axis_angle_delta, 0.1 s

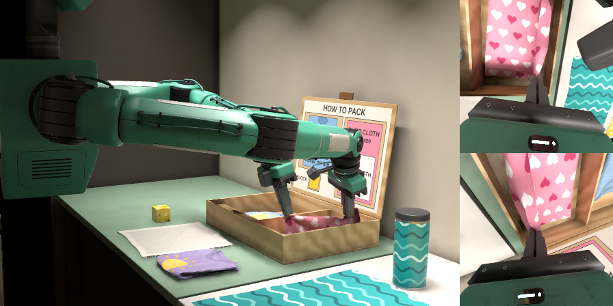R 801 -157 99, 25 24 -94, -5 97 24, 2. L 617 -158 121, 26 -15 -95, 4 -99 17, 2. Base. Camera -74 -1432 493, 38 91 -15, 92 -39 0

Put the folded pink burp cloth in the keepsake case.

right position: -0.1 1.5 -0.9; rotation: -1.00 0.10 0.00 3.1; gripper: 0.2
left position: 0.0 1.6 -1.1; rotation: -0.25 0.79 -0.56 0.9; gripper: 0.2
base: 0.0 0.0 0.0
